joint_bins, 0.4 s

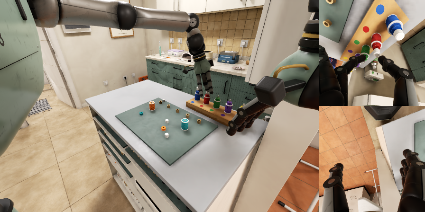R joints 122 40 -119 123 -71 16 80, 446 -190 244, 0 0 -100, 0 100 0, 126, tips 0 -75 145, 23 74 147, 0 74 147, -23 74 147. L joints 84 34 -91 55 -65 7 -22, 725 259 133, 23 -25 -94, 71 71 -2, 27, tips 0 23 145, 23 -100 132, 0 -21 147, -23 -102 130. Torso joints 863. Base. Camera 211 -253 422, 36 79 -49, 90 -44 -5

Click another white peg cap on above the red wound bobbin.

128 128 128 128 128 128 128 255 128 128 128 128 128 128 128 128 128 128 128 128 126 132 131 140 128 122 135 53 128 128 128 128 128 128 128 128 128 128 128 128 128 128 128 128
